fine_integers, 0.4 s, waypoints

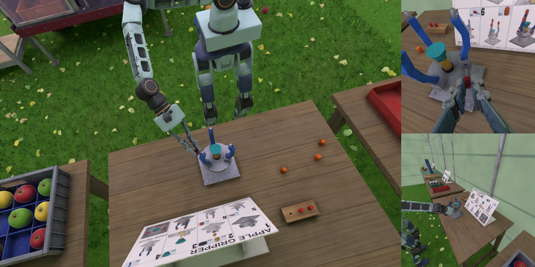R 572 -285 972, 65 37 -66, 49 -87 -1, 13. Base. Camera 958 -258 1725, -51 2 -86, 23 96 -12
57223,-28495,97174,-25974,-6811,-11631,1275,0,0,0

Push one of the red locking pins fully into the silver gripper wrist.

57590,-28198,96530,-25993,-6824,-11647,0,-4,0,-1
